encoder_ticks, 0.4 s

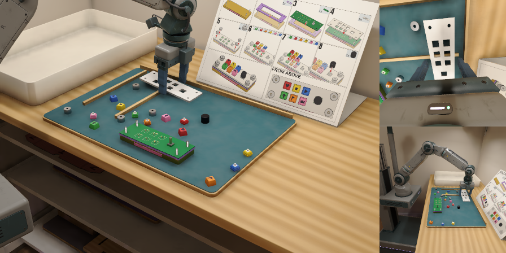R joints 2 39 -8 79 11 64 67, 644 -47 812, -3 10 -100, 98 18 -1, 74. Torso joints 344. Camera -167 -991 1428, 58 63 -52, 73 -68 0
2066,2492,1957,2952,2178,2781,2808,74,344

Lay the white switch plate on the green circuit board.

2066,2492,1957,2952,2178,2781,2808,54,344
